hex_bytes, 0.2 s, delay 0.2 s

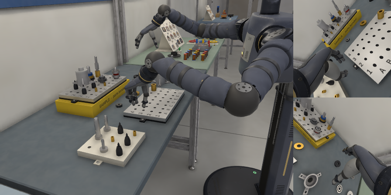R -10 283 1410, 0 100 0, -99 0 12, 96, tips 15 -12 123, 21 106 124, 4 106 125, -13 107 122, -28 104 102. L -48 407 877, 0 100 1, 75 1 -67, 32, tips 15 -23 124, 24 -70 125, 6 -71 126, -10 -40 66, -21 -39 60. Base. Camera 504, -2 40 92, 100 4 0

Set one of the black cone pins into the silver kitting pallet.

8008008008008008000008008008008008008008008008008008008008008008005FE93F7E87E67EC897AAB800800800800800800800800800800800800800800800800800800
